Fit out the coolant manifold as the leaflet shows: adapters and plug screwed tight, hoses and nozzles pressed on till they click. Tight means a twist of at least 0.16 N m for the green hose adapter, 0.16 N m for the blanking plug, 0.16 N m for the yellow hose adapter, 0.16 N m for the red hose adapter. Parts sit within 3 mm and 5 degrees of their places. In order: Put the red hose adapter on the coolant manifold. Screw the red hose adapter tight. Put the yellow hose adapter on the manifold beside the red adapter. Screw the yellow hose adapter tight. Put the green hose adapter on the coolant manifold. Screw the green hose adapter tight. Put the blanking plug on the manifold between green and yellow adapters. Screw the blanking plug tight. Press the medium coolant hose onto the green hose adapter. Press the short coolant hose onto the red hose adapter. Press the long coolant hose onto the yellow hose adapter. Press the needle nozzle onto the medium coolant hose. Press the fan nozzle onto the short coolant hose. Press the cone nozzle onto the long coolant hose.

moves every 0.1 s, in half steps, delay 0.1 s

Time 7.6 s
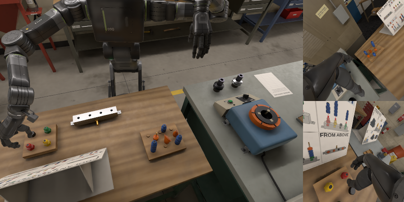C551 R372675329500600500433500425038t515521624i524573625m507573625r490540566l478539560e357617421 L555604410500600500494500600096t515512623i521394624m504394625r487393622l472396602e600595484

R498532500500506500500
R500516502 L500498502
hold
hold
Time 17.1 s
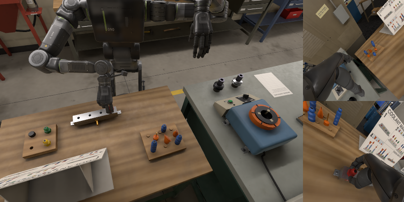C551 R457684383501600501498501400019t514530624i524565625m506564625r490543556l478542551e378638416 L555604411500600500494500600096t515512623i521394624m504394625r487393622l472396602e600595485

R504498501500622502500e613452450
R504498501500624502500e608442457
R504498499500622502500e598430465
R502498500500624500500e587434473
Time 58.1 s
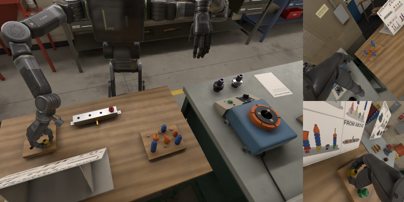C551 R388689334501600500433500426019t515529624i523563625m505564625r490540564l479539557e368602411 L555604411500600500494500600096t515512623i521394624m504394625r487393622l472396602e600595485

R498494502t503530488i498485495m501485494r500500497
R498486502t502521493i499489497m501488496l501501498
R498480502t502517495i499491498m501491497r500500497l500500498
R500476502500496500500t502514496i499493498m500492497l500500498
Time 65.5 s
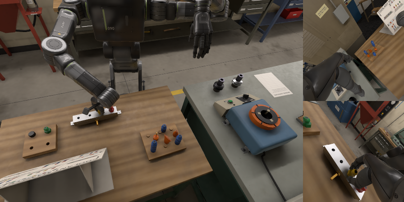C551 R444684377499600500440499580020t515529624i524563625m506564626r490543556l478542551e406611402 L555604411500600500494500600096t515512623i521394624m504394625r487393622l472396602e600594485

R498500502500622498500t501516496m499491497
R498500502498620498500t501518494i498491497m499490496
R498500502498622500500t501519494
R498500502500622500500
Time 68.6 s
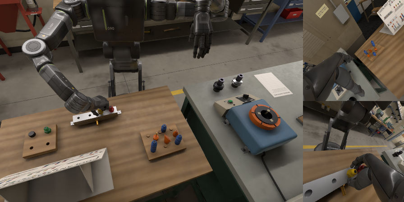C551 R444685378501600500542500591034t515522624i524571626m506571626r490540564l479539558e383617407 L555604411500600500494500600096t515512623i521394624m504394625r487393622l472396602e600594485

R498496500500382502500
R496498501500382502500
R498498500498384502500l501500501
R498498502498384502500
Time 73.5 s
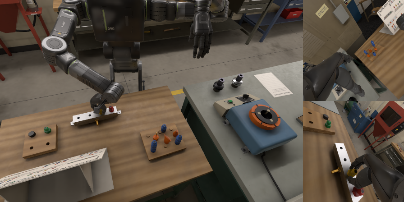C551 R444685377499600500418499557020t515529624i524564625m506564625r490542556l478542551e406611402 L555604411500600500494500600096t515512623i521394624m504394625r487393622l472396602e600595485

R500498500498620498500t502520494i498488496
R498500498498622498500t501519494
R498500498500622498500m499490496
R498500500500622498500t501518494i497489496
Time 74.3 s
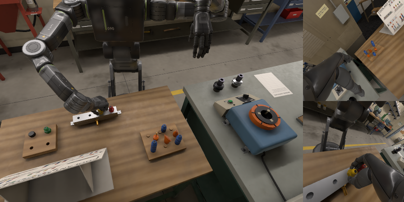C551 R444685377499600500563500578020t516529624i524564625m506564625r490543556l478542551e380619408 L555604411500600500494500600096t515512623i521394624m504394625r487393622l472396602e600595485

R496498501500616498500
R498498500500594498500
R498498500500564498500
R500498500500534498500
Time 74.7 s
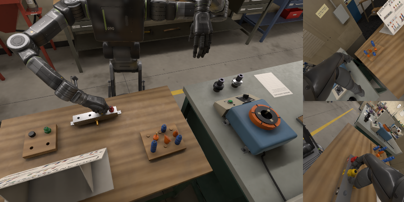C551 R444685378499600500599500513020t515529624i524564625m506564625r490543556l478542551e362617417 L555604411500600500494500600096t515512623i521394624m504394625r487393622l472396602e600595485

hold
hold
Rt502520494i498489497m500491497
R500498500500498500500t501510498i499495499m500495499
Rt500499500i500501500m499500500
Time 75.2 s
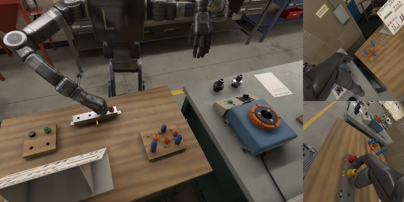C551 R444685378500600500600500498020t515528624i524564625m507564625r490543556l478542551e359616419 L555604411500600500494500600096t515512623i521394624m504394625r487393622l472396602e600595485

R500500500500496500500m500501500
R500500500500496500500t500499500i500502500m500502500
R498500500500492500500t500499500i500502500m500503500
R498498500500482500500t500498500i500503500m500504500
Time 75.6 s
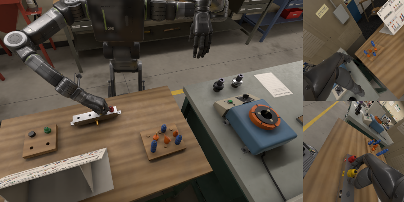C551 R444685378500600500600500500025t515525625i524565625m506565626r490543556l478542551e359617419 L555604411500600500494500600096t515512623i521394624m504394625r487393622l472396602e600595485

R498500500500448500500t500496500i500505500m500505500r500499502l500499501
R500500500500412502500r500498506l501498505
R502500500500390500500t500498500i500503500m500503500r500499504l500499504
R502498500500386500500r500499507l501499506
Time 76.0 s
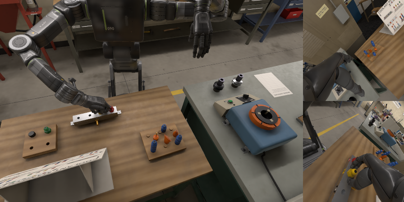C551 R444685377500600500592500540033t515522625i524570625m506570626r490541559l478540553e365619415 L555604411500600500494500600096t515512623i521394624m504394625r487393622l472396602e600595485

R500498502500386500500
R500498502500384502500r500499505l501499504
R498498502500384502500r500500502l500500502
R498498502500384502500
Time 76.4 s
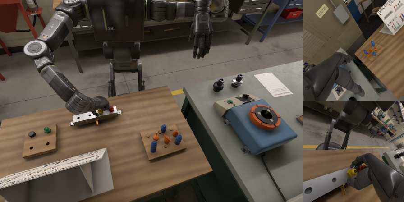C551 R444685377501600500538500592035t515522625i524571625m506571626r490540565l479539559e384619407 L555604411500600500494500600096t515512623i521394624m504394625r487393622l472396602e600595485

R498498502500384502500
R498498500500384502500
R498498502498384502500
R498498502498386502500e539460491
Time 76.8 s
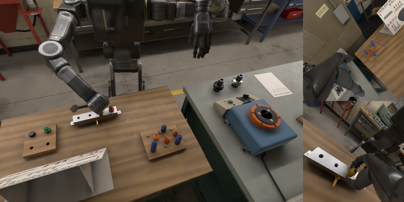C551 R445685377501600501463500593035t515522625i524571625m506572626r490540566l478539559e401617403 L555604411500600500494500600096t515512623i521394624m504394625r487393622l472396602e600595485

R496496503498384500500
R496496501500386500500e517450491
R496498503500386500500
R498498502500386502500
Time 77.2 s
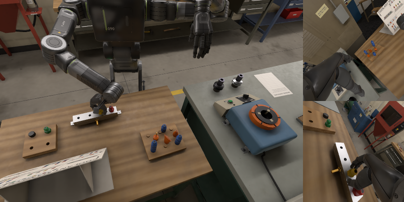C551 R444685377501600500408500540035t515522625i524571625m506572626r490540566l478539559e406609402 L555604411500600500494500600096t515512623i521394624m504394625r487393622l472396602e600595485

R496498503500386500500
R496498503500386500500e464470502
R496498503500388500500
R498498502500386500500
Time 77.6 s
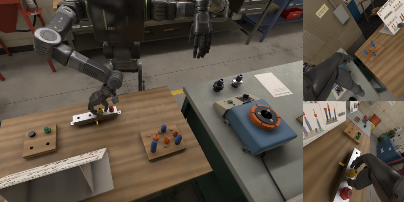C551 R444685378500600500407500464035t515522625i524571625m506572626r490540566l478539559e402601401 L555604411500600500494500600096t515512623i521394624m504394625r487393622l472396602e600595485

R496500503500388500500
R498498502500388498500
R498498500500386498500
R496498501500386498500e412480529
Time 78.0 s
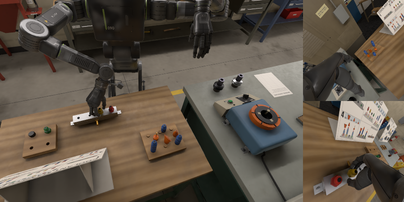C551 R444685378500600500458500409035t515522625i524571625m506572626r490540566l478539559e391594403 L555604411500600500494500600096t515512623i521394624m504394625r487393622l472396602e600594486

R496498503500386498500e389512541 Le500504498
R496498503500392498500e379542551
R495492497498412498500e404538547
R493502497500436498500e443524532
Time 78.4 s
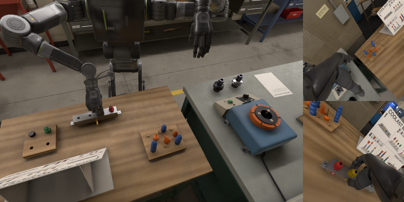C551 R444685378499600500532501405035t515522625i524571625m506572626r490540566l478539559e371594410 L555604411500600500494500600096t515512623i521394624m504394625r487393622l472396602e600595485

R499500496500466498500
R499498496
hold
hold
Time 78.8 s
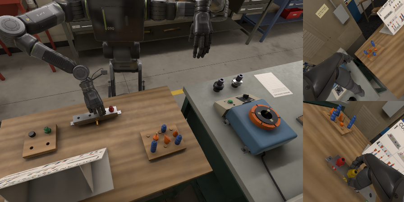C551 R444685378500600500552500415035t515522625i524571625m506572626r490540566l478539559e364597413 L555604411500600500494500600096t515512623i521394624m504394625r487393622l472396602e600595486

hold
R496498501t500506500i500495500m500494500
hold
R498498500500502500500t500506500i500495500m500494500
R498498500t500501500i500495500m500495500
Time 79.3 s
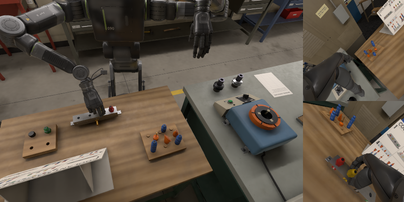C551 R444685378500600500551500414027t515526625i524567625m506567626r490540566l478539559e364597414 L555604411500600500494500600096t515512623i521394624m504394625r487393622l472396602e600595485

R498498500500506500500t500505499i499498500m500498499
R498498500500512500500t501518495i499493498m500493497r500500498l500500498
R498500502500526498500t503530488i498488495m499488493r500500497
R500498500500544500500t503531488i498487495m499487494l501500497
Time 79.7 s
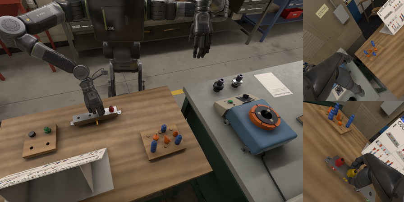C551 R444685378500600500548500412022t515527625i524565625m506564625r490540565l478539559e364598413 L555604411500600500494500600096t515512623i521394624m504394625r487393622l472396602e600595485

R500498500500574500500i498486495m499486494r500500497
R502498500500600500500t504530488i498485495m500485494r500500497l501501498
R502498500500618500500t504529489l501501498e585542461
R502498500500622500500t504528490i497487496m500486495r500500497l500500498
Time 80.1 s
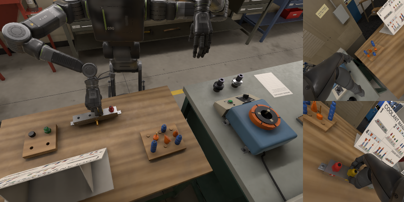C551 R444685378501600500505500400020t515529624i524564625m505564625r490540561l479540556e370604410 L555604411500600500494500600096t515512623i521394624m504394625r487393622l472396602e600595485

R502498500500620502500t504526490i497488496m500487495l500500498
R502498500500620502500t504524492i498489497m500488496r500501497l500500498e591536476
R502498500500622502500t504522493i499490497m500489496l500501498e594506478
R502498500500622500500t504521493m499490496l500501498e592476478
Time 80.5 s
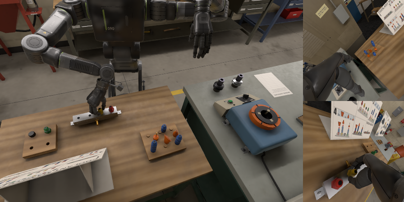C551 R444685378500600500431500428020t514529624i524564625m506564625r490540559l479540553e387612405 L555604411500600500494500600096t515512623i521394624m504394625r487393622l472396602e600595485

R502498498500620500500t503519494i498491497r500501498e581474484
R502498498500620500500t503518495m499490496l500501499e565488491
R500498498502620500500r499501499e552498495
R500498498502622500500t504519494r499501499
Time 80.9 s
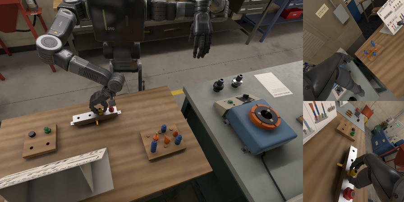C551 R444685378500600500400500500020t514529624i524564625m505564625r490542556l478541551e402609402 L555604411500600500494500600096t515512623i521394624m504394625r487393622l472396602e600595485

R500498498500622498500
R500498498500620498500
R500498498500620498500
R500498498500620500500t502521493i498488496m500489495
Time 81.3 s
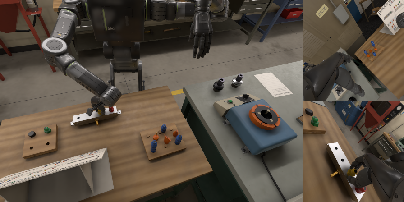C551 R444685377500600500432500573020t516530624i524565625m505564625r490543556l478542551e405613402 L555604411500600500494500600096t515512623i521394624m504394625r487393622l472396602e600595485

R498498498500620500500i498487496m500488495
R498498498500620498500t501522492
R498498498500620498500
R498498498500622498500
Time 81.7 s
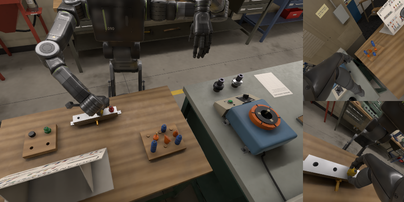C551 R444685377499600500506500600020t516530624i524565625m506564625r490543556l478542551e396617404 L555604411500600500494500600096t515512623i521394624m504394625r487393622l472396602e600595485

R498498500498620498500
R498498500498622498500
R498498500500622500500
R498498500500616498500
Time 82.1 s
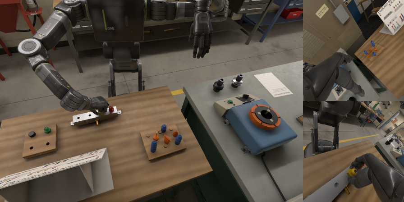C551 R444685377499600500577501564020t516529624i524565625m506564625r490543556l478542551e375619410 L555604411500600500494500600096t515512623i521394624m504394625r487393622l472396602e600595485

R498498500500592498500
R500498500500566498500
R500498500500536498500
hold
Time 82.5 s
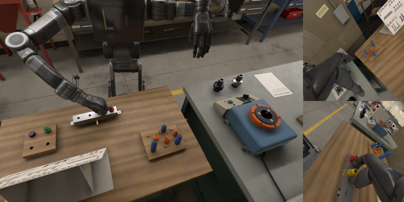C551 R443685377500600500600500505020t516529624i524564625m506563625r490543556l478542551e360617418 L555604411500600500494500600096t515512623i521394624m504394625r487393622l472396602e600595485

Rt500522492m500490496
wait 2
Rt500511497i499494498m500495498
R502498500500498500500t501500500i500501500m499500500
Rt500499500m500501500
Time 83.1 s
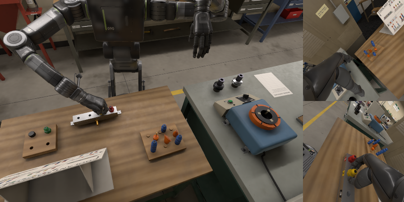C551 R444685377501600500600499498021t516528624i524564625m506563625r490543556l478542551e359616419 L555604411500600500494500600096t515512623i521394624m504394625r487393622l472396602e600595485

R500498500500496500500t500499500i500502500m500502500
R498498500500492500500t500499500i500502500m500503500
R498500500500482500500t500499500i500503500m500503500
R500500500500448502500t499496500i500505500m500506500r500500503l500499503
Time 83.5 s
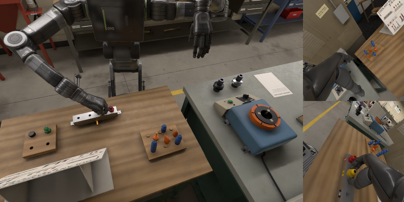C551 R444685377501600500600499502026t516525624i524567625m505566625r490543556l478542551e360616418 L555604411500600500494500600096t515512623i521394624m504394625r487393622l472396602e600595485

R500500500500412502500t499497500r500499503
R502498500500390500500m501504500r500498507l501498506
R500500500500386500500r500499504l500499503
R500498502500386500500l500500503
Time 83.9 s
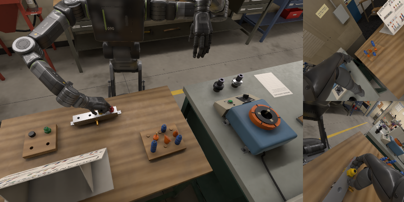C551 R444685377500600500583500556033t515522624i524571625m506570625r490541561l478540555e370619413 L555604411500600500494500600096t515512623i521394624m504394625r487393622l472396602e600595485

R501498504500384500500r500500502l500500502
R500496502500384502500
R498498502500386502500r500500502
R498498502500384502500r500500502l501500501
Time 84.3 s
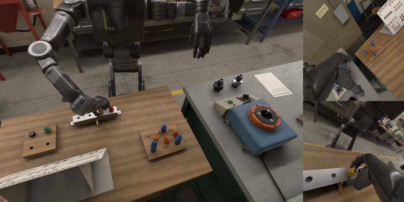C551 R445685377501600500520500598034t515522624i524571625m506571625r490541563l478540558e389619405 L555604411500600500494500600096t515512623i521394624m504394625r487393622l472396602e600595485

R496498503498384502500
R496498503498386502500
R498498500498386502500r500499501l500499501e537470494
R498498502498386502500e529454491
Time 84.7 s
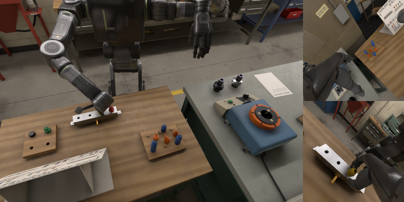C551 R445685377501600500445500584034t515522624i524571625m506571625r490541565l479540559e403615403 L555604411500600500494500600096t515512623i521394624m504394625r487393622l472396602e600595485

R498498502498386500500
R496498503500388500500
R496498503500388500500l501500500
R496498503500386500500
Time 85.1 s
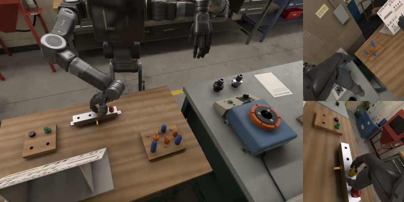C551 R445685377501600500402501522034t515522624i524571625m506571625r490540566l478539560e406607402 L555604411500600500494500600096t515512623i521394624m504394625r487393622l472396602e600595485

R496498503500386500500
R498498502500386500500
R498498502498386500500
R498498502498386500500
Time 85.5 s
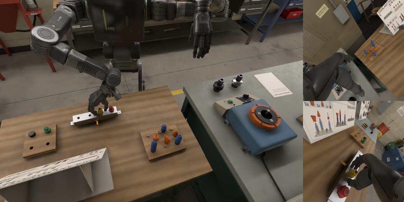C551 R444685377500600500415500447034t515522624i524571625m506571625r490540566l479539560e400600401 L555604411500600500494500600096t515512623i521394624m504394625r487393622l472396602e600595485

R496498503500388500500
R496498501500388500500
R496498501500388498500e409484528 Le500500502
R498498500500388498500e385518540 Le500500502
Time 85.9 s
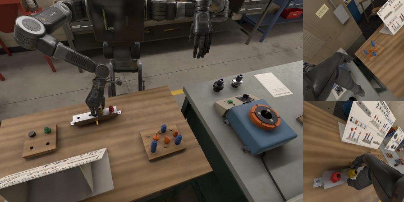C551 R444685378499600500476500403034t515522624i524571625m506571625r490540566l479539560e388592404 L555604411500600500494500600096t515512623i521394624m504394625r487393622l472396602e600595485

R496498501500392498500e377546551
R496498499500410498500e402542547
R495498497500436498500e443522532
R497498496500466498500
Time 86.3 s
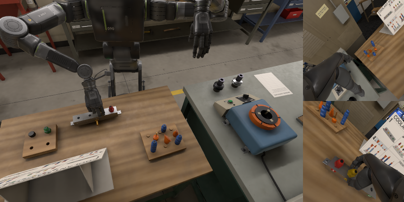C551 R444685378500600500542500409034t515522624i524571625m506571625r490540566l479539560e367597412 L555604411500600500494500600096t515512623i521394624m504394625r487393622l472396602e600595485

hold
R500500500500498498500
hold
hold
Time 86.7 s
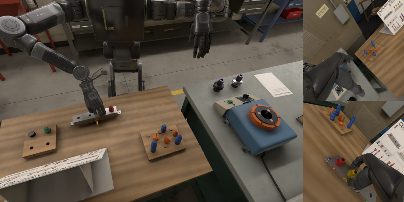C551 R444685378500600500552500414034t515522624i524571625m506571625r490540566l479539560e364598414 L555604411500600500494500600096t515512623i521394624m504394625r487393622l472396602e600595486

R496498501t500505500i500495500m500496500
R496500503500502500500i500491500
Rt500505500i500496500m500495500
R498500502500504500500t500502500i499496500m500495500
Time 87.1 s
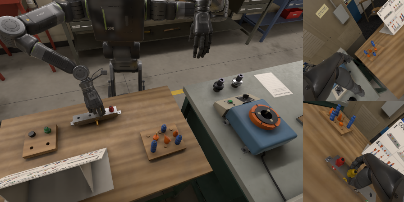C551 R444685378500600500551500414026t515526625i524565625m506568625r490540566l479539560e363598414 L555604411500600500494500600096t515512623i521394624m504394625r487393622l472396602e600594485

R498498500500506500500t500499500i499500500
R498498500500512500500t500507498i499497499m500498499
R498498502500526500500t502524492i499490497m499491496r500501498l500501498
R498500502500544500500t504537484i498483493m499485492r500500497l501500497
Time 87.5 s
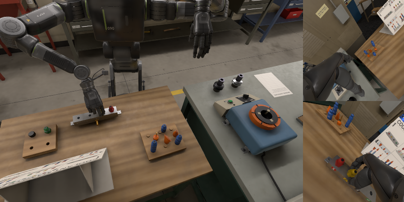C551 R444685378500600500546500411023t515527624i523565625m506565625r490540566l479539560e364599414 L555604411500600500494500600096t515512623i521394624m504394625r487393622l472396602e600594485

R498498500500574500500t505538483i497481493m499483492
R500498500500600500500t504530488i497484495m499485494r500500497l501500497e563536467
R500498500500616500500t503524491i498488496m500488495r500500497
R500498500500620502500t504526490i498486496m500487495l500500498
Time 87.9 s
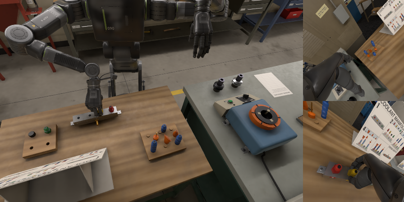C551 R444685378501600500494500400019t514530624i524563625m506565625r490540562l479539556e370605410 L555604411500600500494500600096t515512623i521394624m504394625r487393622l472396602e600595486

R498498500500622502500i498486495r500500497l500500498
R500498500500620502500t505528489m499486494l500500498e590538479
R500500502502620500500t505526491i497488496m499487495r500501497l500501498e592506478
R500500502502620500500t504524492m499488495l500501498e590476479
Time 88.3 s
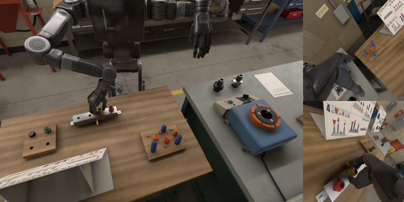C551 R444685378500600500423500436019t514530624i524563625m506565625r490540559l479539553e387613405 L555604411500600500494500600096t515512623i521394624m504394625r487393622l472396602e600594485

R500498502500618502500t504522492i498489496r500501498e579472485
R500498502500620502500t503521493m500489496r500501499l500501499e565488491
R500498502500620500500t503520493l500501499e548498496
R500498500500620498500t503521493r500501499l500501499
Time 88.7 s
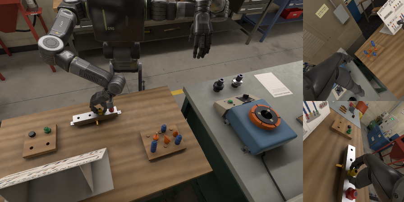C551 R444685378499600500401499512020t515530624i524564625m506565625r490541557l478541552e403610402 L555604411500600500494500600096t515512623i521394624m504394625r487393622l472396602e600594485

R500498500500620498500
R500498500502618498500
R500498500500618498500i497487496m499488495r499502499
R500500500500620498500
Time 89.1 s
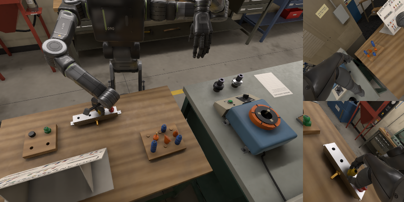C551 R444685377500600500440499580020t516530624i524564625m507565625r490542556l478541551e406613402 L555604411500600500494500600096t515512623i521394624m504394625r487393622l472396602e600595485

R498498500500620498500
R498500500500620498500
R498500500498620498500t501523492
R498500500498620498500t500520493i498488496m500490496
